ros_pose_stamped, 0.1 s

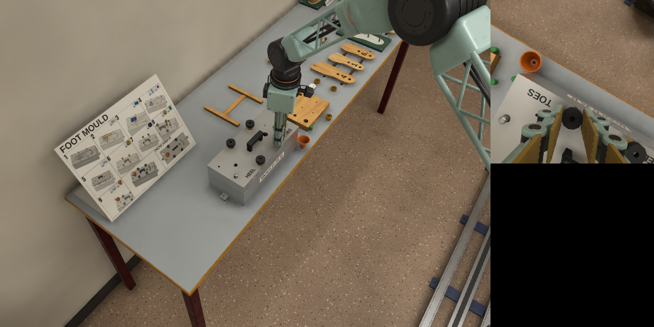R 883 -279 152, 0 0 -100, -37 93 0, 30. Base. Camera 428 548 1187, 36 -50 -79, -81 -59 1
pose: {position: {x: 0.8834, y: -0.2789, z: 0.1520}, orientation: {x: 0.189, y: -0.982, z: 0.001, w: 0.001}}
gripper: {position: 0.0299}
base: {forward: 0.0000, left: 0.0000, turn_left: 0.000}

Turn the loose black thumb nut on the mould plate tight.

pose: {position: {x: 0.8833, y: -0.2789, z: 0.1522}, orientation: {x: 0.030, y: -1.000, z: 0.001, w: 0.001}}
gripper: {position: 0.0202}
